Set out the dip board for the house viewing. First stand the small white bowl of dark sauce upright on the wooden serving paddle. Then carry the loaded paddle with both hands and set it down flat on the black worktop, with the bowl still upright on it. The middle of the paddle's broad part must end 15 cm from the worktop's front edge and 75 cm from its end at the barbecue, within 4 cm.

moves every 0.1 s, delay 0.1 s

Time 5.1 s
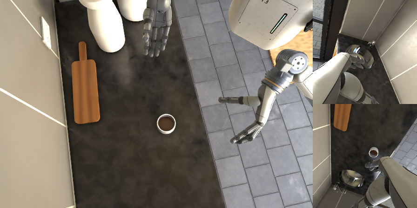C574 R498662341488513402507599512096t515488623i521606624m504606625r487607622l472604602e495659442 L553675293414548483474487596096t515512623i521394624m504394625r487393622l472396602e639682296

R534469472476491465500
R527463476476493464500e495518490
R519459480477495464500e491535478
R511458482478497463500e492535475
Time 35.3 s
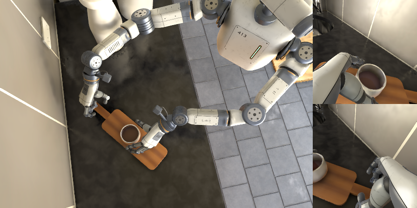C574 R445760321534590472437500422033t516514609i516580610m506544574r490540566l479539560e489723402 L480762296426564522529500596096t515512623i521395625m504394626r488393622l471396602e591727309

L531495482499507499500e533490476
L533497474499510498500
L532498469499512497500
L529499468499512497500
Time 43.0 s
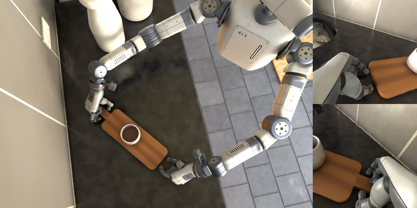C574 R447777319533590472437499422025t516519607i516574608m506544574r490540566l479539560e495738395 L513773268445570546564500577013t515474625i521431625m505460564r491468563l482472568e613730299

Rt501503500i501495500r501500500 L500505500t496500497r499497497l501498496
Ri501495500 Lt497499499r499497498l501498496
Rt500497500i501495500 Lt497498501l500498496
Ri500495500 L499504500t498498501l500498496
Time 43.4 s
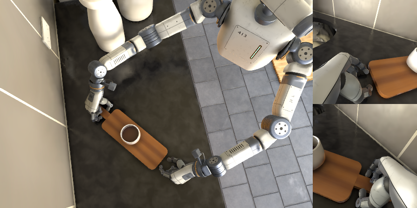C574 R447777319533590472438499422019t517522607i517567608m506544574r490540566l479539560e495738395 L513774268445570546564500577014t514475622i521431625m505460564r490464559l481469563e612730299

Rt500507498i501494497m500500499r500500499l500500499 L498504502r500499500l500498496
R501503500t501517495i502486492m500500497r500500497l500500497 L496504504l500498497
Rt502524492i504480488 L495504505t499499500l500497497
R502503499m500500497r500500497l501500497 L494504505l500497497
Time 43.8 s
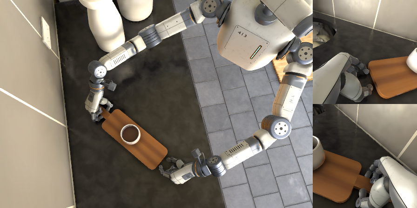C574 R447777319534590472437499422017t517523606i517565608m506544573r490540565l479539558e495738394 L512774268445570545564500577013t515473623i521431625m505460564r490462559l480467558e612730299

R503503498t503523491i505478487m500500497r500500497 L494504505l500497497
R505503496m500500497l501501498 L494504506t499501500l500498498
R505503496m500500497r500500497l500500498 L494504507i501498501
R505503496 L494504507i501496501
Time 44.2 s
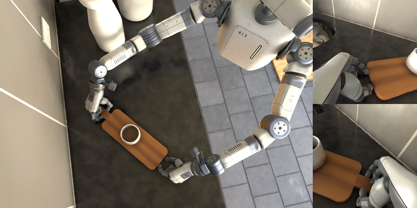C574 R447777319533590472437500422016t516524607i517566608m506544569r491540561l479539555e495738395 L511774269445570545563500578012t515473623i520433625m505460564r490462559l479463555e611730299

Rt503522490m500500497r499500497l500500498 Lt500500501i502494502
Li503493502
Ri505478487m500500497r500501498l500501498 Li503492502
Rt503518493i504482490r500501499 Lt499499500i503490502
R502503497t501507498i502492497m500501500l501500500 L497503506t498499500i503489502
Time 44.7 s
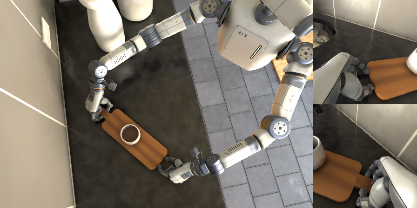C574 R447777319533590472437500423016t516524607i517566608m506544564r490540557l479540552e495738395 L511774268445571544563501578012t516473624i521432625m505460564r490462559l479463555e611730299

R500502499t500499500i500501500m500500502r500499501l500499501 L500503503t497499500
R501502500501499501500t499496500i498503500 Lt496499500i501493500
R502502501503500503500t499494500i499505500 L499502502t495500500i499500499
R503503500505500506500t498492500i498509499m500500504r500500502l500500502 Li499504499
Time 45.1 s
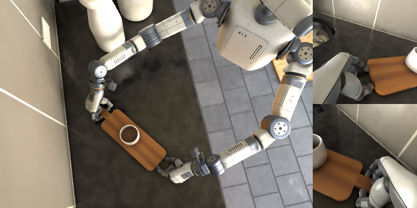C574 R447777319533591473437500422020t516522607i517569609m506544566r490540558l478539553e495738395 L511774269445570545564500577015t516472624i523423627m505460564r490462559l479463555e612730299

R503504498506500507500t500498500i499507499m500500506r500500506 Lt495500500i499504499
R504505497505500505500i499503499m500500506r500501506l500500504 Lt496500500i500501499
R503505497503500503500m500500504r500500505
R502506498i500499500r499501505l500500503
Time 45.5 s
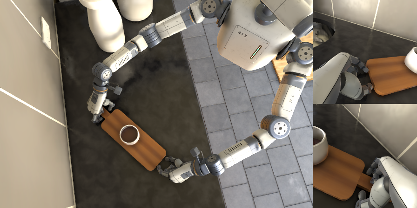C574 R448778319524595480437500422027t516518607i516576608m506544572r490540563l478539556e496739397 L511773269445570545564500577012t515471624i522427625m505460564r490462559l479463555e612730299

R501506499m500500501r499501506 Lt498501500
Rm500500501l501500502 Li500501499
Lt499502500
Rt501501500 Lt500502501
hold
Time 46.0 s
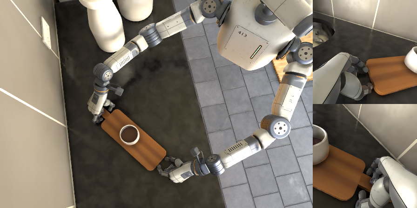C574 R448778319523595480437499422026t516519607i516575608m506544574r490540568l479539559e496740397 L511774269445570545564500577012t516471624i522427624m505460564r490462559l479463555e612730299

Rt501505500i501495500r500501500 Lt500502501
R500506500r500500499 L499501499500502499500
R499505499500501498500i501495500r500500499 L499500498500503499500
R499504499500502498500i501495500 L498499497t498501500
R499504500t499499500i500495500 L497500497
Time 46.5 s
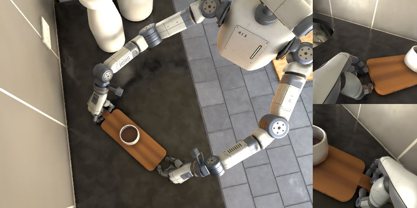C574 R448778318523595480436499423019t517523607i517570608m506543574r490540566l479539559e496740397 L511773269447571547566500575013t516472625i522427624m505460564r490462559l479463555e610730299

Rt499496500i500495500 L496500497t497500500
Rt500503499i500497499r500500499 L497501498
R500503501t501512496i502490495m500500498r500500497l500500498 L498502499
Rt502521493i503483490m500500497 L498503500
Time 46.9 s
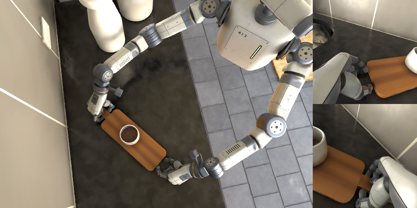C574 R447778318523595480436499423017t517522606i517566608m506543573r490540566l479539559e496739396 L510773268447571547566500575014t514473625i522427624m505460564r490462559l479463555e608730300

Rt502522492i504481489m500500497r500500497l501500497 L498504501t499499499
R500502500t502523491i504479488m500500497r500500497 L498504502t500499500
R502502499m500500497l501501498 L497504503t501499500
R503502497t502523490m500500497r500500497l500500498 L496503504
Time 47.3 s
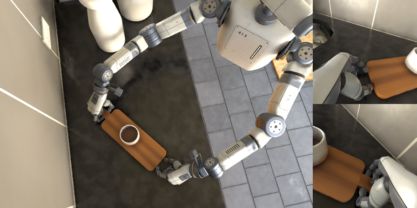C574 R447778319523595480436500423016t518524607i519566608m506544569r490540562l479539556e496739396 L510773268447571547566500575014t515473624i521428624m505460564r490462559l479463555e607730301

R504502496i502478487m500500497l500500498 L495503505i500499500
R505502495 L495503506t499500500i500499500
Rm500500497r500501497l500501498 Lt498500500i500498500
R505502495
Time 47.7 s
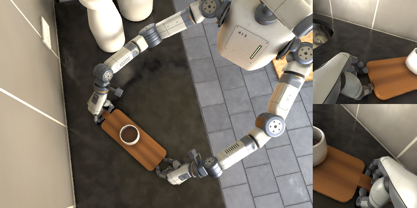C574 R448778319523595480435500424016t517524607i519567608m506544566r490540560l479540554e496740397 L509773268446571546565500576013t516473625i520429623m505460564r490462559l479463555e607730301

Lt497501500i501497501
Rm500501498r500501498l500501498
hold
R505501495 L496502506
R505499495500499499500t503522490m500501500r500501499 L496501506i501497501
R505496494501499499500 L495497506501502499500t497502500i501496501
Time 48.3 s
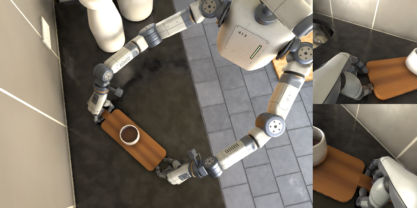C574 R448778319523595480435500424016t517524607i519567608m506545563r490542557l478541551e496740397 L509773268446571546565500576013t515472625i520429623m505460564r490462559l479463555e607730301

R506491494501499498500 L495492507502502499500
R505486494501499498500 L495487507503502499500t499499500i501500500
R504484495501498497500 L495484508503502499500t499498500
R504487495 L495487507502502499500i502503500
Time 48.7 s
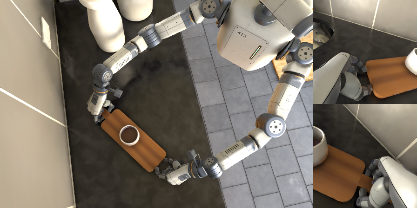C574 R448776318525595483435504424017t516524608i519566608m506545563r490543556l478542551e495738395 L509771268448571547565497576016t513474625i519425623m505460564r490462559l479463555e607728300

R504491494500499498500 L495491507502502499500
L495494507
R505496495
hold
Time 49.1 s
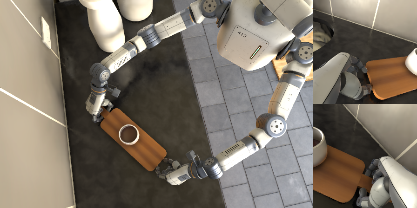C574 R448773318527595485435506424017t516524608i519566608m506545563r490543556l478542551e495736394 L509768268450571549565494576013t512472625i519428623m505460564r490462559l479463555e606726299

hold
R506495495 L497495508e502496498
R508492496499498500500t504523489 L499493509500502502500
R514488497 L505489511500501502500
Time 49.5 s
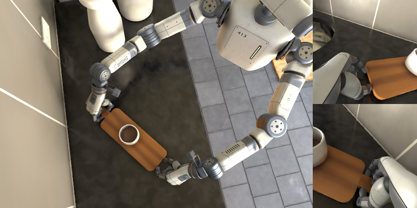C574 R448773318527595485435506424017t516524608i519566608m506545563r490543556l478542551e495736394 L510767268450571549565493576013t512472625i519428623m505460564r490462559l479463555e607725299

R519486498498498500500 L511486513500501502500
R527484500498497500500 L519483516500501502500
R533484501499496500500 L526483519500500502500
R537487502499496500500 L531487522500500502500
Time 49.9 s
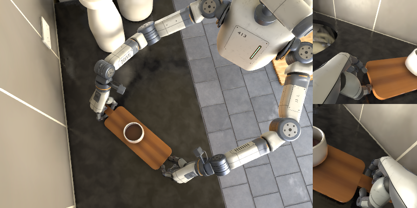C574 R454768320526595484436505423017t516524608i519566608m506545563r490543556l478542551e494738399 L516763270448571547563495577013t512472625i519428623m505460564r490462559l479463555e619722295

R540491502499496499500 L534492523501500502500e545488496
R541497503499495499500e506512515 L535498522501500501500
R540503503499495499500t506523488i502478488 L534503522500500501500
R537509502499496499500 L531510522500500502500
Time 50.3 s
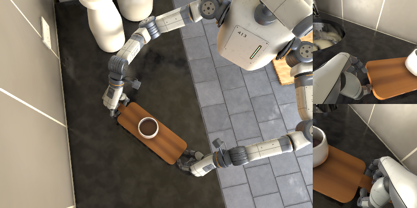C574 R468765323526595485440504420016t515525607i519566608m506545563r490543556l478542551e496742408 L532760275445571544560496580013t512472625i519427623m505460564r490462559l479463555e639717293

R534513502498496500500 L526513521
R530516501 L521517519501501502500
R525517500499497499500 L515517517
R519517498 L509517514
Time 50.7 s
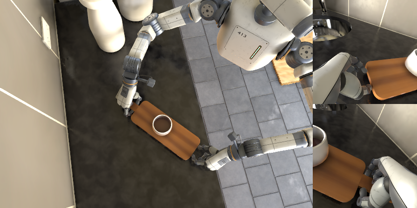C574 R480771326525596485442502419016t516525607i520567608m506545563r490543556l478542551e499747415 L546766280443571541557497582013t512472625i518428623m505460564r490462559l479463555e653718296

R515515497 L503515512
R511510497499498499500 L499511510
R509506496t507522488 L496507509
R508504496 L494504508500502501500
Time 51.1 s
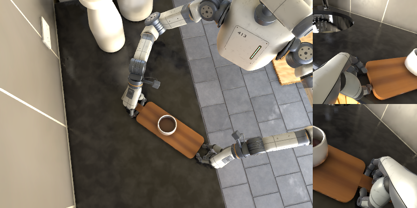C574 R484778326525596485443502418016t515525607i520567608m506545563r490543556l478542551e501749417 L551773282443571541556497583013t512472625i518428623m505460564r490462559l479463555e657721298

R507505496 L494504508t501500500
L494504509t502500500
Rt503522489i501478487 Lt503500500
Lt504501500
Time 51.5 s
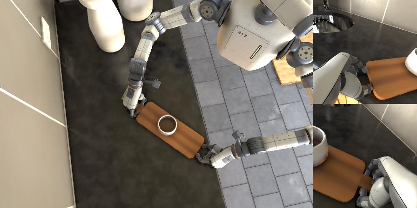C574 R484778326525596484443501418016t516525607i520567608m506545563r490543556l478542551e502750418 L551773282442571540556499583013t514472625i519428623m505460564r490462559l479463555e657721298

Lt503500500
R507505496 L494503508
R505505498 L496502506t502501500
R502505499 L499501504
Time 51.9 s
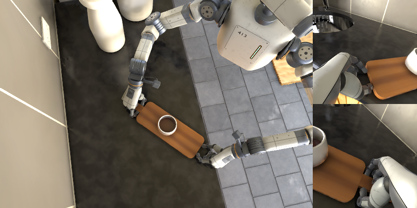C574 R484778326525596484443502418016t516525607i520567608m506545563r490543556l478542551e502750418 L551774282442571540556498583012t515472624i519428623m505460564r490462559l479463555e657721298

R501505500 L502500502
R500505501 L505497499t499500500
L507492496t496499500e505489500
L507488495
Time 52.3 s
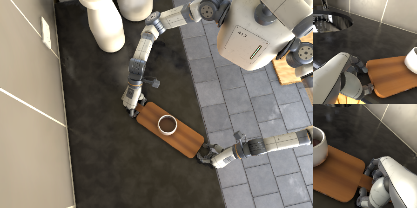C574 R484778326526595484444502417016t516525607i521567608m506545563r490542556l478542551e502749418 L553773282443571542558498582014t517473624i521428623m505460564r490462559l479463555e658720298

L504491497t497499500
hold
hold
L500500500t499500500
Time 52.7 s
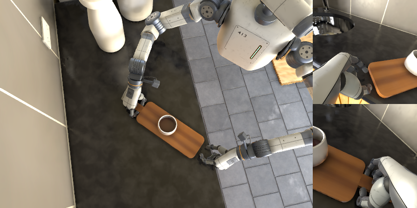C574 R484778326526595484444502417016t516525607i521567608m506545563r490542556l478542551e502749418 L555770281443571542558498581012t512471624i521428623m505460564r490462559l479463555e659717298

Rt502517493i500482490 Lt503510500i500497502m500503516r500504515l502503512
R500503501t501506498i500493498 L501499499t503522500i500485502m499478553r498483552l500495539
R500502501t500499500i501501500 L501496498t502532500i500474501m499447557r496440560l496467552
R500501501t500496500i501503500 L503490498t501528500i500474500m499434539r495436543l490431532
Rt500494501i501505500 L505484498t500520498r500454511l492443510
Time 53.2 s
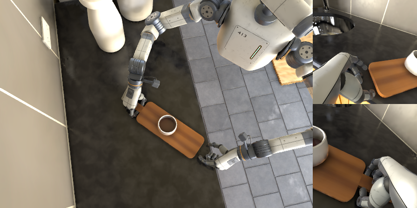C574 R484778327526595484444502417017t516525607i520567608m506545563r490542556l478542551e501749418 L555769281443571542558498582050t515492625i521413626m505442615r488446611l479458595e660717299

R500499501t499487506i498517507m500499505r500499502l500499504 L508477498t500510498i500492499m500479500r501482499l498470496
R500495501t499484513i497524516m500498507r500498508l500499503 L510470498r501489498l501492496
R500489501t499471515i497533513m500498507r500498508l501498505 L511464499l501494497
R500486502t499473508i496528505m500500506r500500502l501500503 L511462500
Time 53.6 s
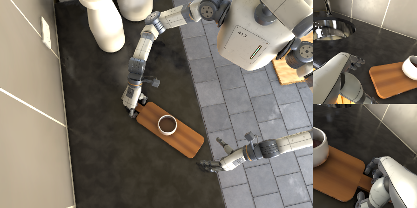C574 R484776327526595484444501417035t516512614i519580617m506544567r490541559l478541553e501749418 L559759280443571542558498582096t515511623i521395624m504395625r487397622l472401605e664713300

R500478503t501485502m500500504r500500502l500500503 L510466500l500498499
R500465504t500495499i498502500m500500503r500500502l500500503 L509470501l500499500
R501459506i500499501r500500502l500500502 L507479501
R501458508r500500502 L503488501
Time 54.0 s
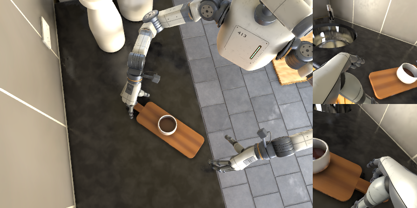C574 R485766328526595485444502417073t516488623i515608622m506543573r490540564l478540557e498745417 L563744280443571542558498582096t515512623i521394624m504394625r487393622l472396602e669709303

R501462507i500498501l501500501 L501494500
R501468506
R500477504
R500486503l500499501
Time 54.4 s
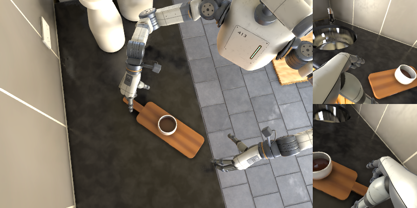C574 R485750331526595485444502417072t515487623i515606624m506543574r490540566l479540559e494739416 L564741280443571542558498581096t515512623i521394624m504394625r487393622l472397603e670709304

R500494501
R500498500
hold
L500500500
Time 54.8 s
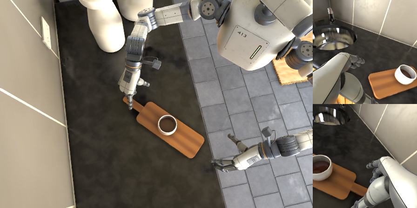C574 R485746332526595485444502417072t515487623i515606624m506543574r490540566l479539560e494737415 L564741280443571542558498581096t515512623i521394624m504394625r487393622l472397603e670709304

hold
hold
hold
hold
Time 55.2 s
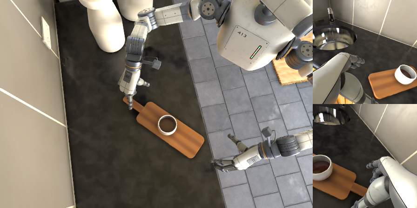C574 R485746332526595485444502417072t515487623i515606624m506543574r490540566l479539560e494737415 L564741280443571542558498581096t515512623i521394624m504394625r487393622l472397603e670709304

hold
hold
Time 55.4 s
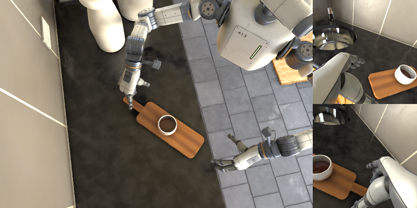C574 R485746332527595485444502417072t515487623i515606624m506543574r490540566l479539560e494737415 L564741280443571542558498581096t515512623i521394624m504394625r487393622l472397603e670709304

hold
hold
hold
hold
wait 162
done
